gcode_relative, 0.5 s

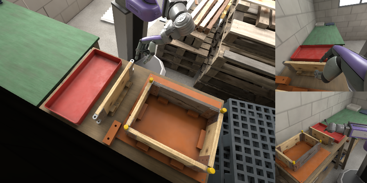R 406 -423 244, 19 -65 -73, -98 -21 -8, 15, tips 15 23 122, 16 69 123, 6 36 87, -9 31 78, -18 32 70. Base. Camera 716 -732 745, -33 33 -88, 65 76 3

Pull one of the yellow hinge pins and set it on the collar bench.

G91 G1 X59.4 Y72.2 Z-40.2 A1.5 B4.4 C4.5 S15.6
M100 (thumb) -1.4 -9.1 2.3
M100 (index) -1.8 11.3 1.7
M100 (middle) -0.1 1.2 1.4
M100 (ring) -0.1 0.6 2.8
M100 (little) 0.0 0.0 1.2
